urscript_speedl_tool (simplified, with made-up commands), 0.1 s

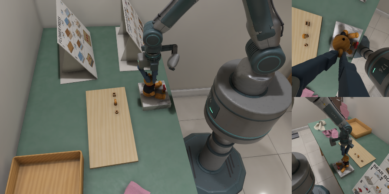R 72 802 771, 7 100 1, 98 -7 17, 8. Base. Camera 970, 4 77 64, 100 -5 0

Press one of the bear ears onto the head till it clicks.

speedl(in_tool([0.001, 0.004, -0.002, 0.00, 0.00, 0.00]), a=5)
rq_move(203)
set_base([0.000, 0.000, 0.00])
